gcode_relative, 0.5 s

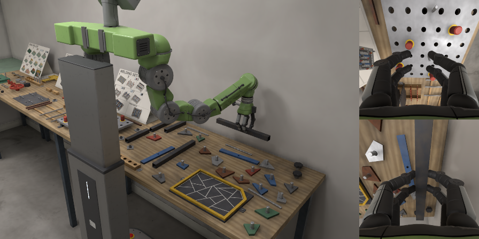R 551 -371 148, 0 -1 -100, 100 -4 0, 19, tips 18 -12 145, 18 23 146, -18 21 146, -18 -13 145. L 276 549 155, 0 0 -100, -100 3 0, 34, tips 19 25 146, 18 -25 147, -18 -25 147, -18 25 147. Base. Camera -801 -1086 873, 69 59 -41, 65 -76 0

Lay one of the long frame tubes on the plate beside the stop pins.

T1 G91 G1 X-21.9 Y120.8 Z1.3 A0.0 B0.0 C0.0 S3.7
T2 G91 G1 X-0.1 Y0.3 Z-0.1 A0.0 B0.0 C0.0 S34.3
